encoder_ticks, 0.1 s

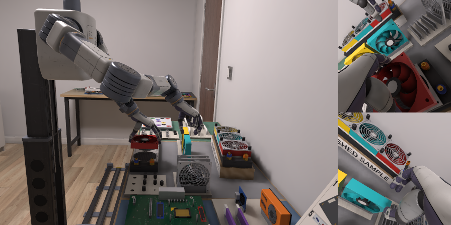R joints 58 37 -83 104 27 -73 77, 559 -122 979, 0 0 -100, 100 -5 0, 40, tips 15 19 124, 24 74 125, 7 75 125, -10 40 66, -21 39 59. L joints 26 10 -79 107 -9 -95 77, 370 -68 910, 0 1 -100, -100 2 0, 96, tips 15 20 118, 21 -111 121, 4 -110 123, -13 -110 120, -28 -101 104. Torso joints 861. Base. Camera 419 -1158 1299, 5 97 -22, 100 -4 3
2712,2474,1109,3233,2355,1219,2919,40,15,19,124,24,74,125,7,75,125,-10,40,66,-21,39,59,2347,2157,1148,3265,1950,965,2929,96,15,20,118,21,-111,121,4,-110,123,-13,-110,120,-28,-101,104,861,0,0,2048

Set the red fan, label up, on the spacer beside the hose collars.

2696,2471,1104,3224,2331,1232,2928,40,15,20,124,24,75,125,7,75,125,-10,40,65,-21,39,59,2346,2159,1149,3268,1949,966,2930,96,12,10,121,21,-96,125,5,-102,125,-12,-105,122,-28,-104,102,861,0,0,2048
